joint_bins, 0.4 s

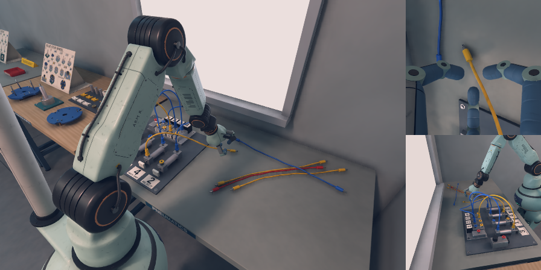R joints -4 33 116 -107 15 -41, 553 -21 58, 49 -20 -85, -72 46 -53, 30, tips 0 -23 133, 20 12 133, -20 12 132. Torso joints 303. Base. Camera -120 -369 693, 65 46 -60, 57 -82 -1

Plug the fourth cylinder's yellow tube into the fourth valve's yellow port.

134 138 117 125 123 95 54 128 128 128 128 128 128 128 128 128 128 128 128 128
